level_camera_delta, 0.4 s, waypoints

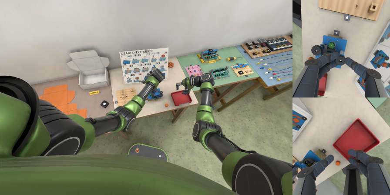R 273 832 480, -19 98 9, 88 21 -43, 36, tips 0 -27 145, 12 25 147, -12 26 147. L 46 846 518, 1 100 -4, -35 4 94, 14, tips 0 17 143, 12 -14 145, -12 -15 145. Base. Head 13 63. Camera 964, 0 89 45, 100 0 0

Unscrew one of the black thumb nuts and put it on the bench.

R500500500500500500501t500500500i500500500m500500500 L499500500501383501486t500479491i500516493m500518492 B500500500
